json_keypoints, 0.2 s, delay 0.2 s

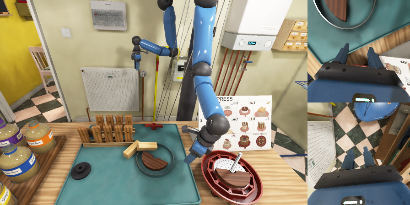R 284 -267 200, 0 0 -100, 0 100 0, 30. L 325 598 75, 16 -24 -96, -83 -56 0, 57. Base. Camera 674 908 617, -37 -76 -53, -91 41 5
{"right": {"points": [284.0, -266.9, 319.7, 284.0, -292.0, 199.7, 284.0, -242.0, 199.7]}, "left": {"points": [306.1, 626.8, 189.7, 293.3, 576.9, 74.7, 356.8, 620.0, 74.5]}, "base": [0.0, 0.0, 0.000]}

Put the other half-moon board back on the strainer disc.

{"right": {"points": [284.5, -266.9, 319.5, 284.5, -292.0, 199.5, 284.5, -242.0, 199.5]}, "left": {"points": [303.9, 627.7, 183.1, 288.0, 571.7, 68.5, 361.2, 627.3, 68.1]}, "base": [0.1, 0.1, 0.000]}
